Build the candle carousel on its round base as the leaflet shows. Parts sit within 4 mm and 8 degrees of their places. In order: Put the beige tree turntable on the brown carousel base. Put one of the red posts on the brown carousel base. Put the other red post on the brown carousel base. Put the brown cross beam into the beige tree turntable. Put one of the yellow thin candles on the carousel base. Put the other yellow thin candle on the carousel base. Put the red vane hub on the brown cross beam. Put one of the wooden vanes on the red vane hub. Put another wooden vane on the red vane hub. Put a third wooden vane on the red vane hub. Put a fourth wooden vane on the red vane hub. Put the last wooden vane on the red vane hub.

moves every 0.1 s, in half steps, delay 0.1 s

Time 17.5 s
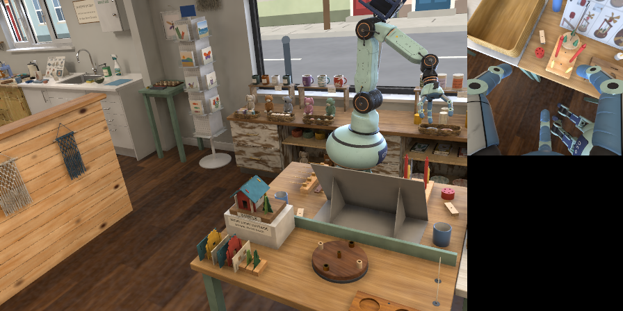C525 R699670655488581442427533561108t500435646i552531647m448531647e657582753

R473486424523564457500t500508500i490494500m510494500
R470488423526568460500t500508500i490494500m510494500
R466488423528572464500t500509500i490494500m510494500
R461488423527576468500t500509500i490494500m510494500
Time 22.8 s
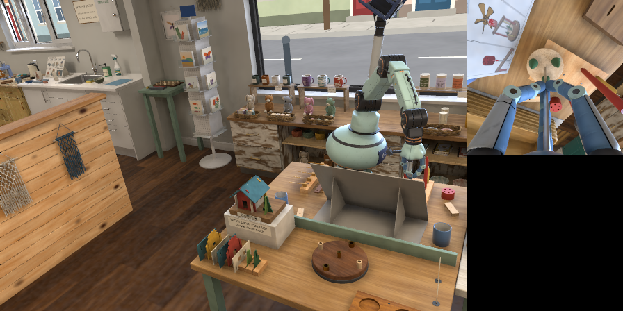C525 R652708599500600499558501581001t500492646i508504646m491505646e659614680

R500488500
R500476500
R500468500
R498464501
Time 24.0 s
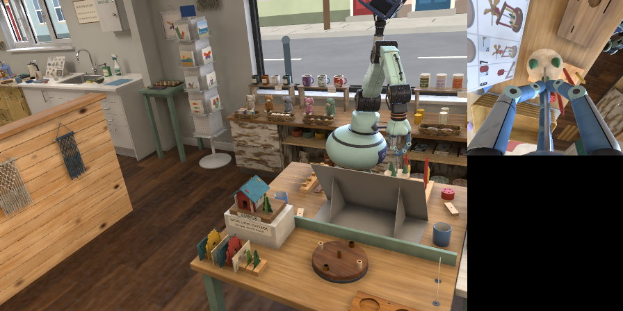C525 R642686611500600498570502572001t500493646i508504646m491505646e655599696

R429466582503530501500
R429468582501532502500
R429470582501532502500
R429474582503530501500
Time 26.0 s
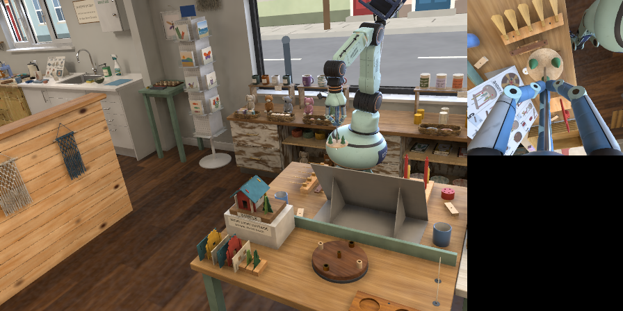C525 R593667667499600499599502517001t500493646i508505647m491505646e651584729

B481507519
B477509524
B473511528
B469513533
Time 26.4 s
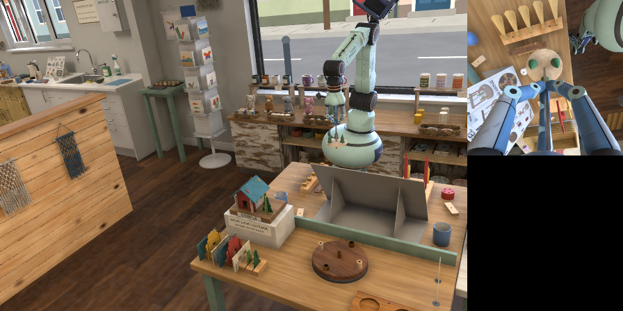C525 R593667670499600499597502523001t500493646i508505647m491505646e647584736

B464514537
B460515541
B457516545
B453517549
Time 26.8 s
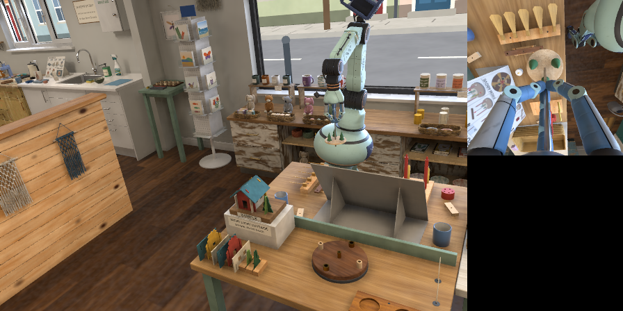C525 R593666677499600499594502533001t500493646i508505647m491505646e640584748

B449518553
B445520556
B443521558
B440521561
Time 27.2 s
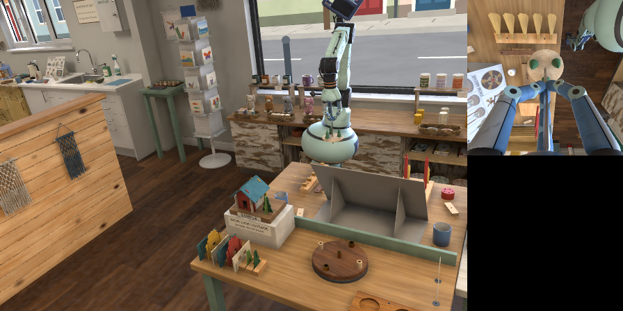C525 R591666686499600499588502548001t500493646i508505647m491505646e626584764

B438522564
B436523566
B434523568
B433523569
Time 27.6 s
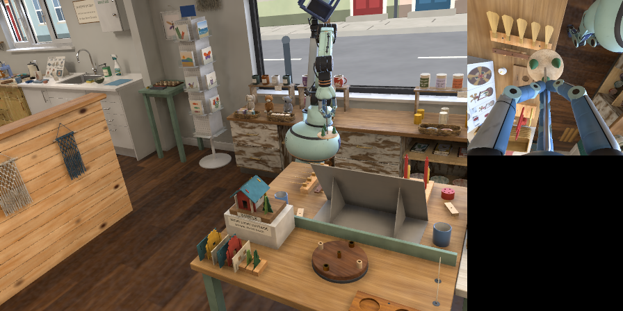C525 R587667697499600498577502564001t500493646i508505647m491505646e607584780

B432523570
B431524571
B429524573
B430524572
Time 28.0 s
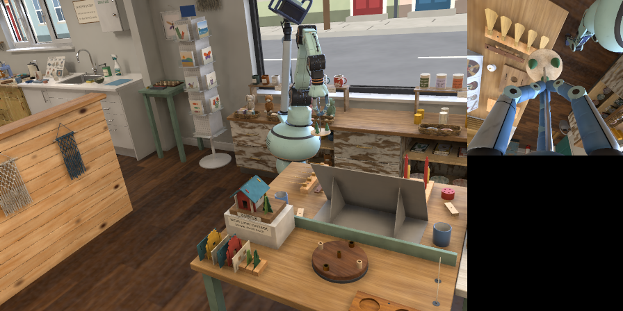C525 R581666708500600498562502579001t500493646i508505647m491505646e582584793

B429525572
B431524571
B431524571
B432524570
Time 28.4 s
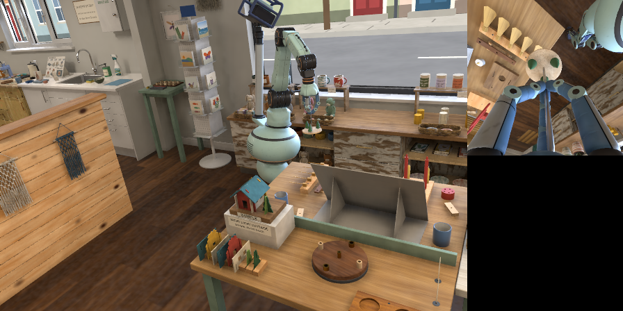C525 R572666716500600498546502589001t500493646i508505647m491505646e554584801

B433523568
B436522566
B438522564
Rm509497495 B439522563
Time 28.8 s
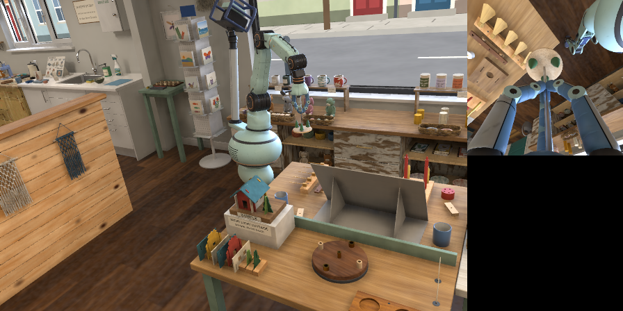C525 R560666724501600498524502597001t500493646i508505647m491505646e527584802

B442521560
B445520557
B448519553
B451518550
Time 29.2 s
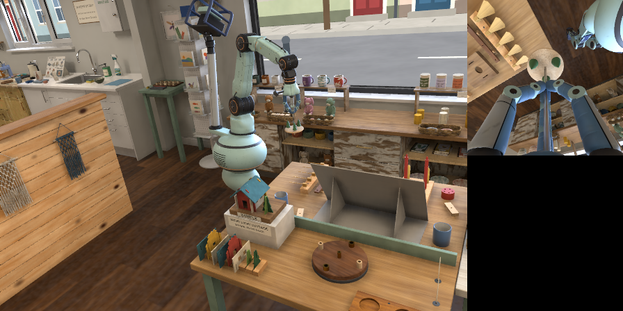C525 R550666728501600498505502600001t500493646i508505647m492505646e503584799

B456516546
B459515543
B463514539
B467513534
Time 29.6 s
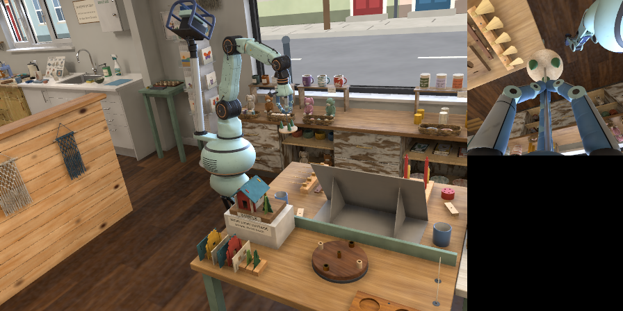C525 R542666730501600498491502600001t500493646i508505647m492505646e485584793

B471511530
B476510525
B480508521
B485506516
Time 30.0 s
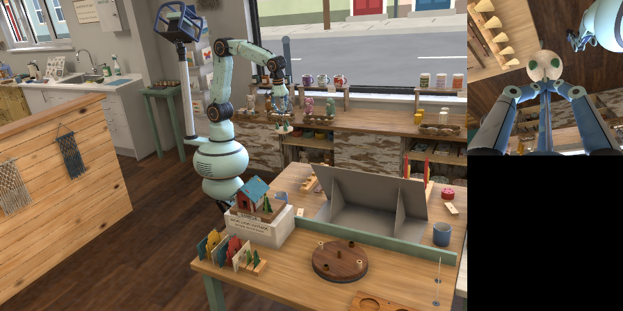C525 R537666731501600499482502598001t500493646i508505647m492505646e474584788

B490504511
B494503506
B497501503
B497501502
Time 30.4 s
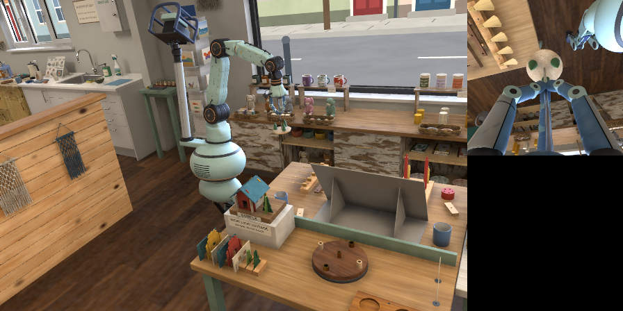C525 R535666731501600499478501598001t500493646i508505647m492505646e469584786

B494503503
R499500498 B490504506
B486505509
B483507511
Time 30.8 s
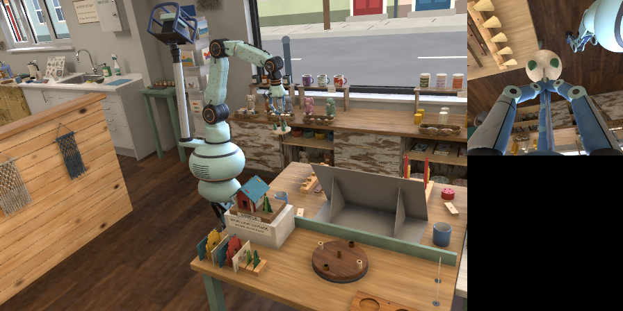C525 R533667730501600499477502597001t500493646i508505647m492505646e467584785

B479509513
Rt499504498i490497495m508495496 B475510515
B472511517
B469512519
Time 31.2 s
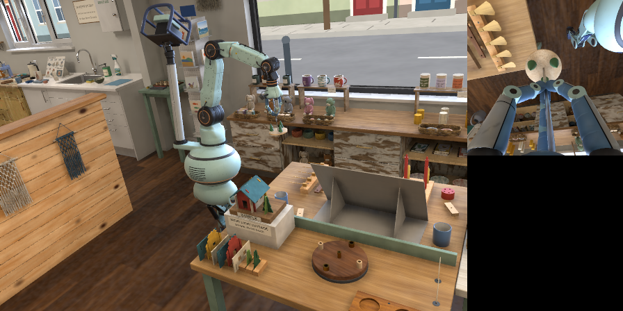C525 R529667729501600499474502596001t500493646i508505647m492505646e460584780

B466513521
B462514523
B459515525
B456516527
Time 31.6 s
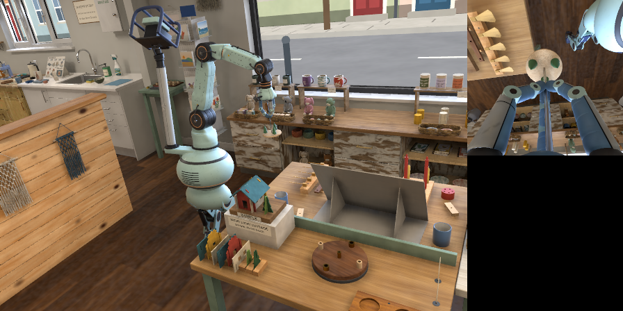C525 R521667724501600499468502595001t500493646i507505647m491505647e448584771

Rt499504498i491496495m509496495 B454517529
B451519530
B448520532
B446520533
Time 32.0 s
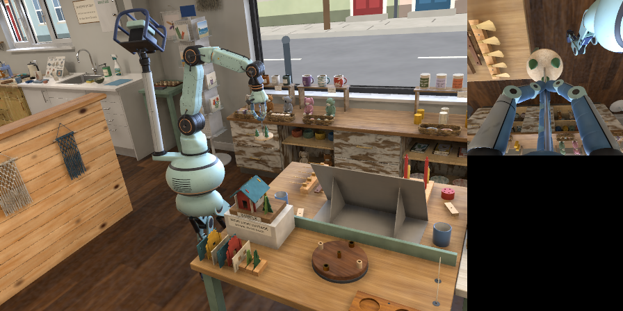C525 R510667718501600499460502592001t500493646i507505647m491505646e433584757

B443521535
B441521536
B440522537
B437523539
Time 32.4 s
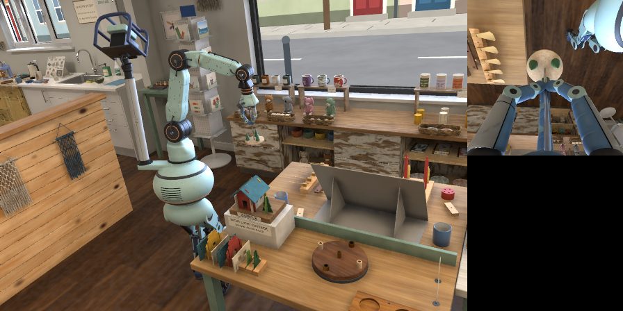C525 R497667708501600499451502587001t500492646i507505647m491505646e416584740

B435524540
B433524541
B433524541
B433524541
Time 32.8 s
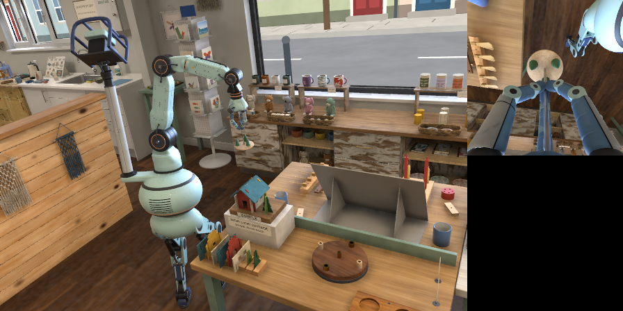C525 R481666694502600499439502580001t500492646i507505647m491505646e399584717

B431525542
B430525543
B429525543
B429526544
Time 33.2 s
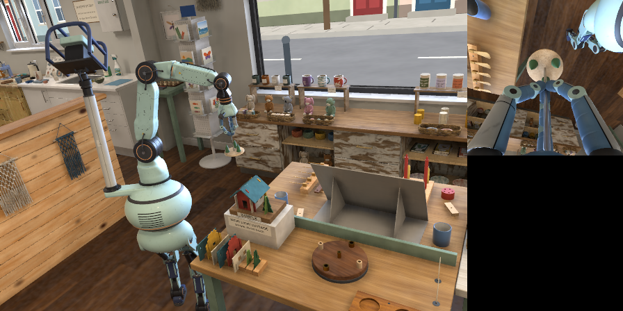C525 R469666679502600499430502571001t500492646i507505647m491505646e385584691

B429526544
B429526544
B429526544
B429525543
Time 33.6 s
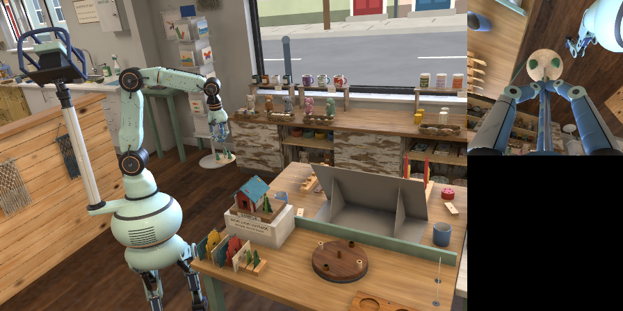C525 R458666662502600500421502561001t500492646i507505647m491505646e373584663

B430525542
B431525542
B432524542
B433524541
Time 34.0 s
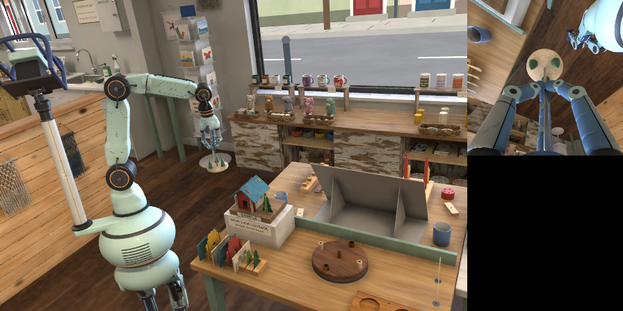C525 R450667643502600500414502550001t500492646i507505647m491505646e365584633

B435524540
B437523539
B438522538
B439522537
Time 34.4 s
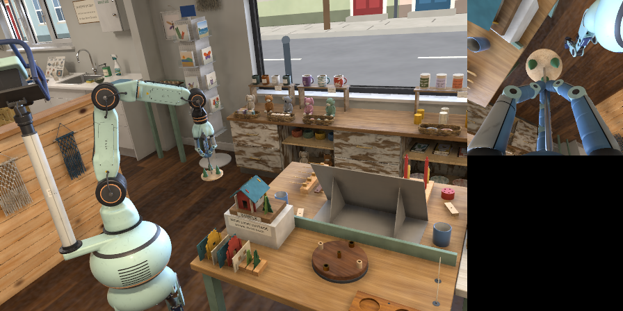C525 R445667627502600500409502541001t500492646i507505647m491505646e362584605

B442522536
B445521534
Rt499504498i492496495m510496495 B446520533
B448519532
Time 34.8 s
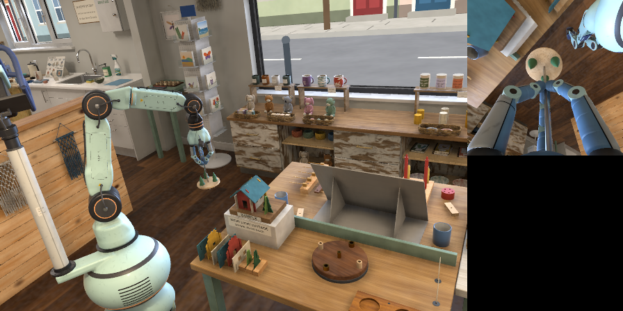C525 R442667610502600501405502530001t500492646i507505647m491505646e362584580

B452518530
B455517528
B458516526
B460515524
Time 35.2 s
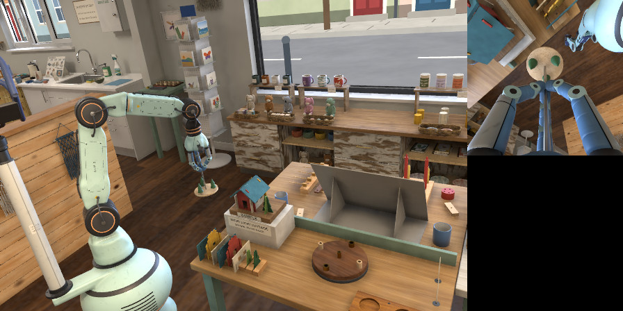C525 R441666595502600501402502520001t500492646i508504647m492505646e364584558

B463514522
B467513520
B471512519
B474510516
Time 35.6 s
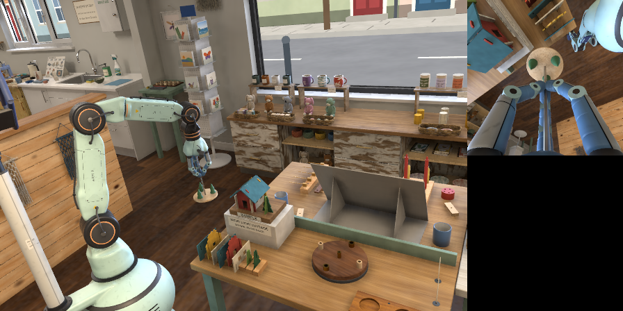C525 R441667585502600501401502514001t500492646i508504647m492505646e366584542

B477509514
B481507512
B484506510
B488505507
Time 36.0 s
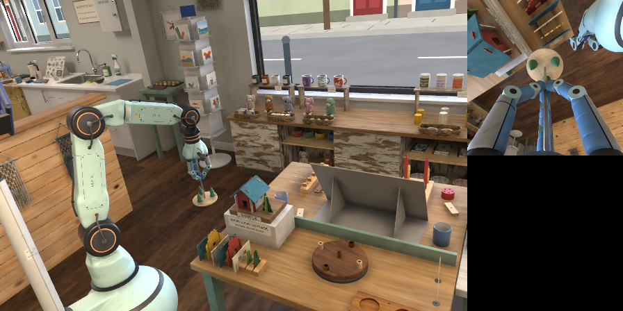C525 R441667577502600501400501509001t500492646i508504647m492505646e369584532

B492504505
B496502503
hold
hold
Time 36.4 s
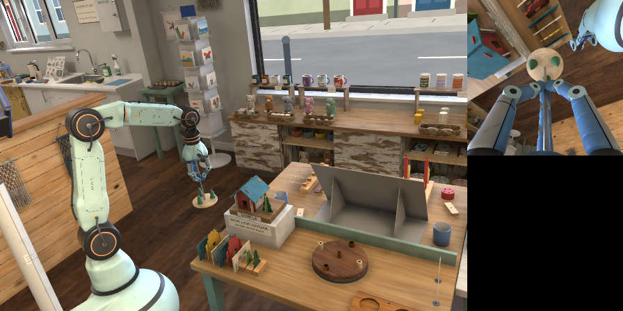C525 R441666575502600501400501507001t500492646i508504647m492505646e370584528

hold
hold
hold
B495500503
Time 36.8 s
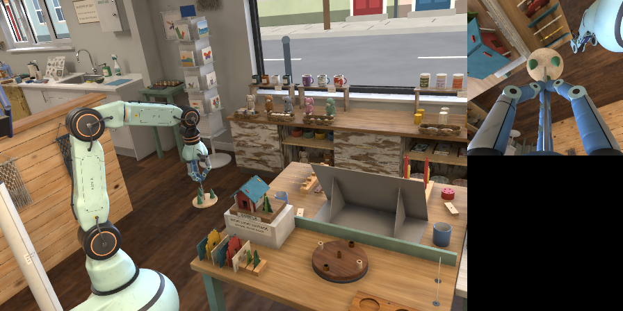C525 R441667575502600501400502507001t500492646i508504647m492505646e370584529

Rt499504498i492497496m508495495 B485501509
B472502516
B460502523
B451502529
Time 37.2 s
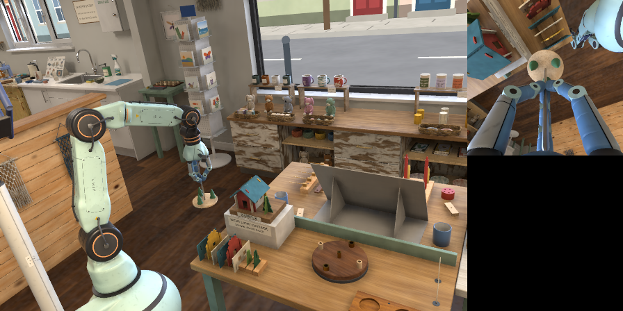C525 R443667573502600501400502504001t500492646i508504647m492504646e373584524

B444503534
B439503537
B437503538
B437502537
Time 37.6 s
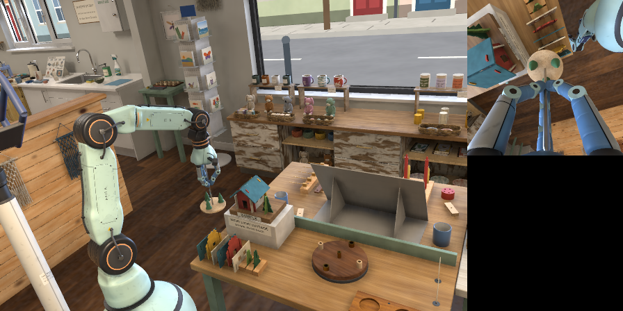C525 R451667562502600501400502494001t500492646i508504647m492504646e386584507

B440502535
B446502532
B454502528
B464502522
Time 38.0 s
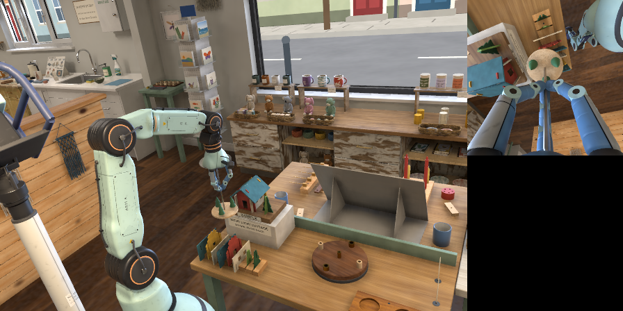C525 R463667551501600501401501484001t500492646i508504647m492504646e404584490

B475502515
B487501508
hold
hold
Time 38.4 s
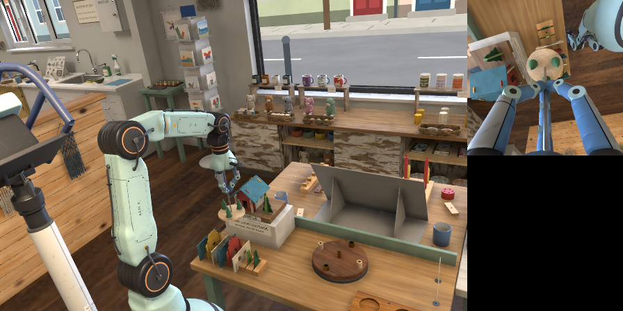C525 R468667547501600501402501479001t500492646i508504647m492504646e412584483

hold
hold
hold
hold
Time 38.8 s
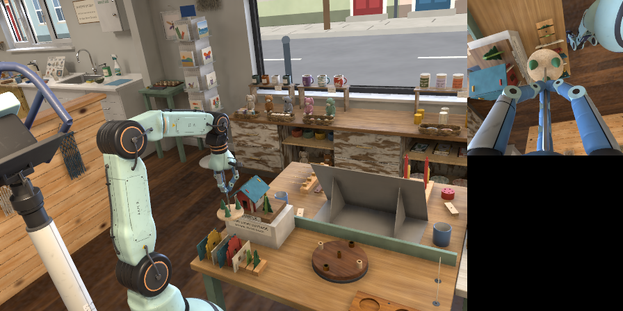C525 R467667548501600501402502479001t500492646i508504647m492504646e412584483

hold
R508500499t499506497i490496495m511494494
R519500494500502500500t499510494i484493490m515492490
R531502491500504500500t499511493i483493489m516491489
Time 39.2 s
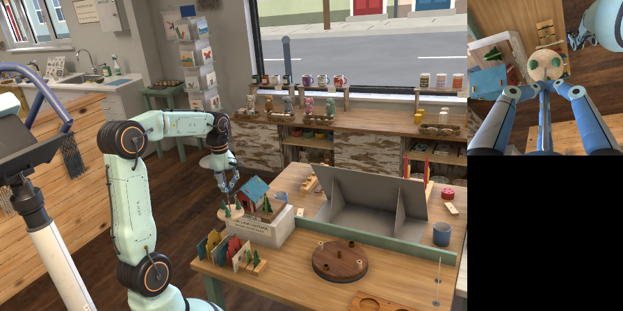C525 R467667548501600501402502479001t500492646i508504647m492504646e412584483

R541502488500506500500t499511494
R551504486500506500500t499510495
R562504481500508500500t499510495i484493490
R574504478500512500500t499510494
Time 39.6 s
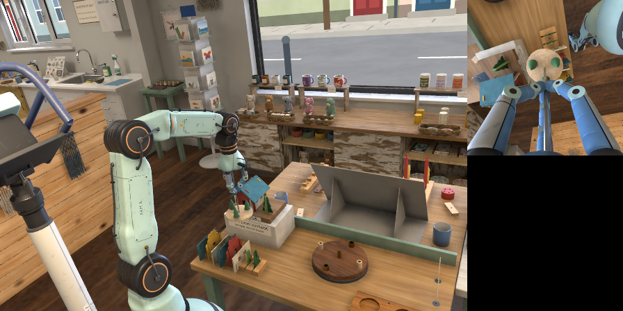C525 R477667545501600501402501483000t500493646i507504646m492504646e416585485

R583506476499516498500t499510494
R595508473499518498500t499510494
R603508470500520500500t499510494
R609510469500524500500t499510494
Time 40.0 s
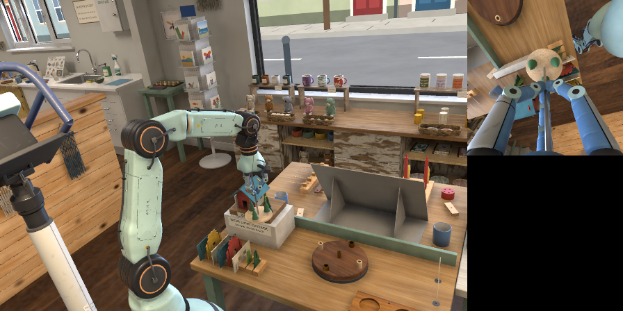C525 R495668540501600501400501494000t500493646i507504646m492504646e427588489

R613512468499526498500t499510494
R613514468499526498500t499510494
R609516469499524498500t499510494
R611520468501524497500t499510494
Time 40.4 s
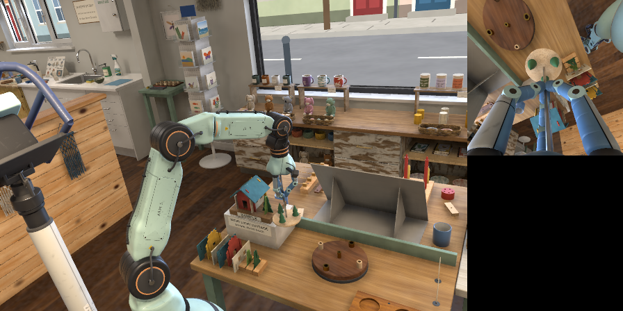C525 R516670534500600501400500510000t500493645i507504646m492504646e444594492

R607522470501524497500t499510494
R599526471499522498500t499510495m517492489
R587528474499518498500t499510495
R576532479499514498500t499510495
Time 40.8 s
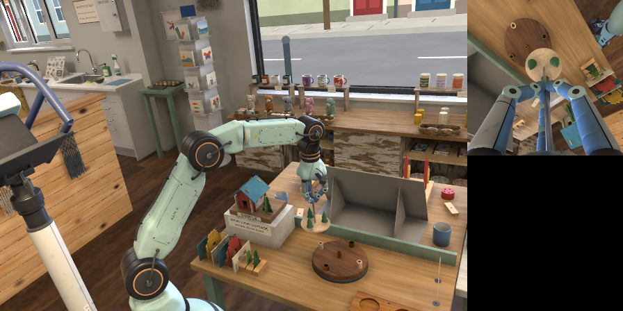C525 R542675526501600500404500529000t500493645i507504646m492504646e463606492

R564536482499512498500t499510494
R547538488502508499500t499510494
R531536491502506499500t499510494i484494490
R517530495499504498500t499510494
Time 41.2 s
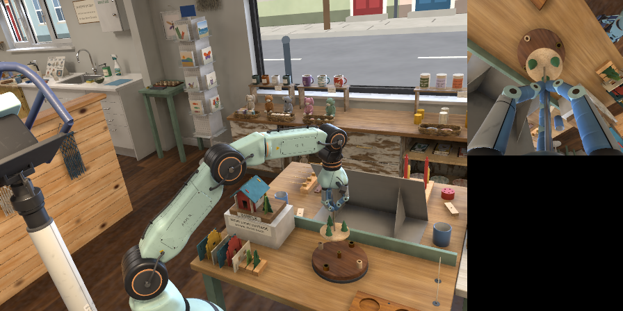C525 R557683523500600500407500538000t500493645i507504646m492504646e475617492

R508524499499502498500t499510494
R503520501t499510495
R502514499t499510495
R500510500t499510495
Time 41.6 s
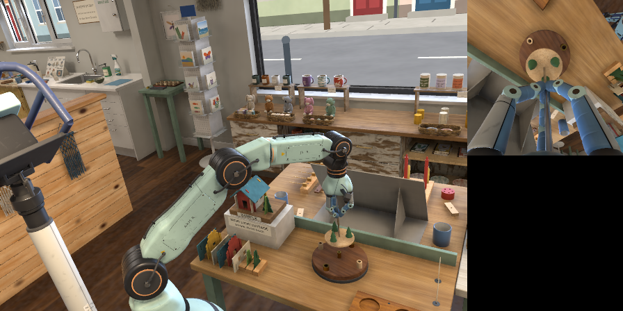C525 R559689522501600500408501540000t500493645i507504646m492504646e477620492

R500508500t499510494
R500508500t499510494
R500510500500502500500t499510494
R500510500t499510494
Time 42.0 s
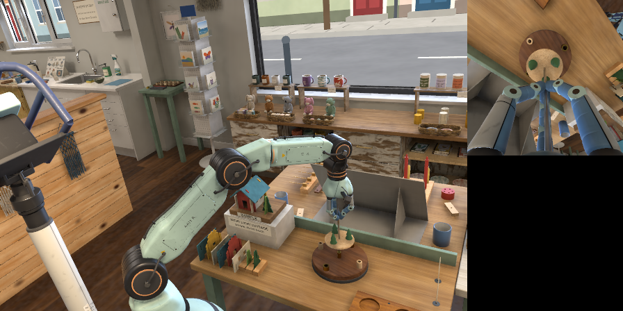C525 R559691522501600500408501540000t500493646i507504646m492504646e478620492

R500508500t499510495
R500508500t499510495
R500506500t499510495
R500504500t499510494
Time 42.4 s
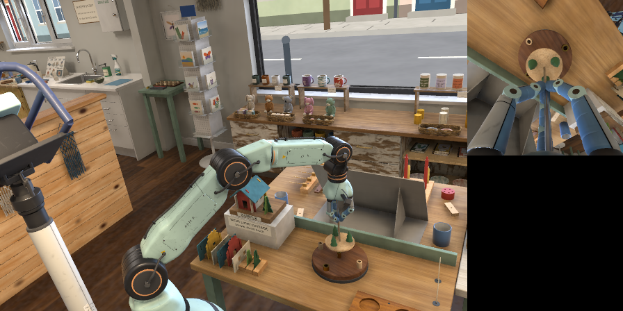C525 R559693522501600500409501541000t500493646i507504646m492504646e478621492

Rt499510494
Rt499510494
Rt499510494
Rt499509495
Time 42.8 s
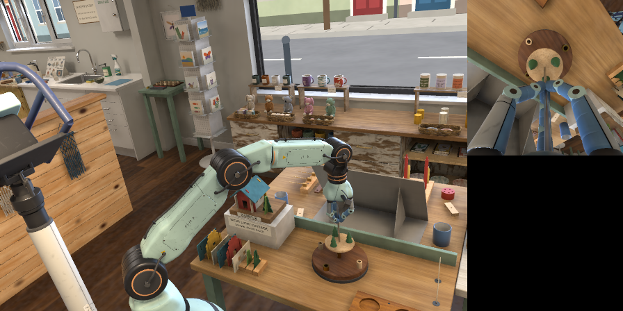C525 R559694522501600500409501541000t500493645i507504646m492504646e478621492

R498502501500498500500t499509495
R497504503t499510495
R497504503t499510495
R497504503500498500500t499510495
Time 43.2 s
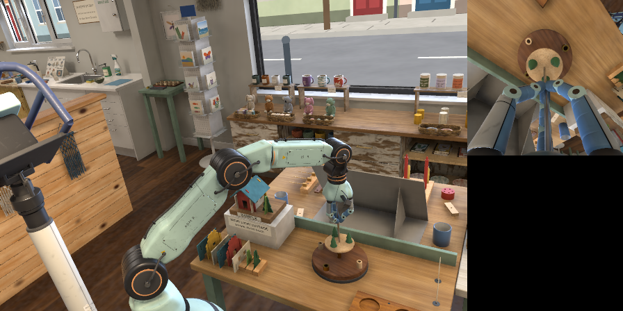C525 R559694522501600500408501540000t500493646i507504646m492504646e478621493

Rt499510494
R500500500t499510494
Rt499510494
Rt499509495
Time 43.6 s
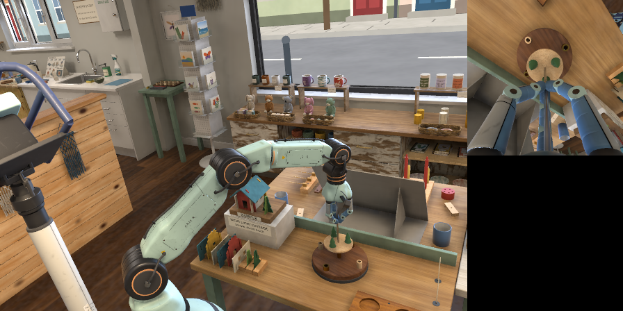C525 R559695523501600500408501539000t500493646i507504646m492504646e478621493

Rt499509495
Rt499509495
Rt499509495
Rt499510495i484494491
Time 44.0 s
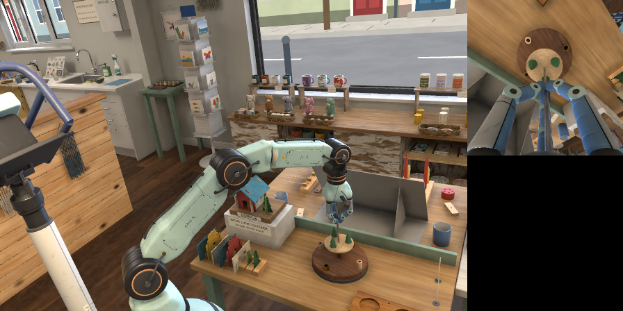C525 R559695522501600500408501539000t500493646i507504646m492504646e478621493

R500500500t498510495
R500502500t498510495
R500504500t498509494
R499506498t498509495
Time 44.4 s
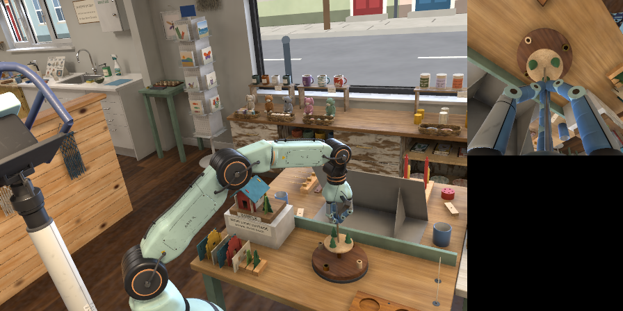C525 R559695522501600500408501539000t500493646i507504646m492504646e478621493

R499506498t498509495i484493490
R502506499t498509495
R503508501t498509494
R503510501t498510494
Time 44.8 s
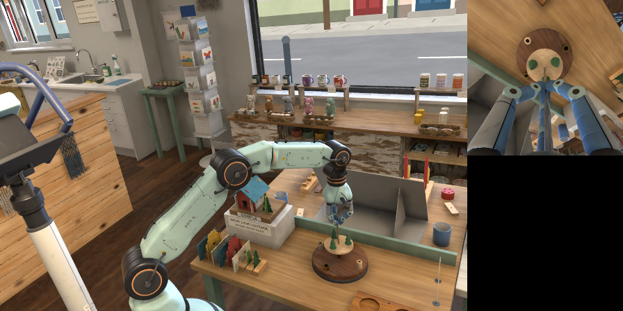C525 R559697522501600500408501539000t500493646i507504646m492504646e478621493

R500510500501502502500t498509495
R500508500t498509495
R502508499t498509495
R502510499t498509495i484494490m517491488
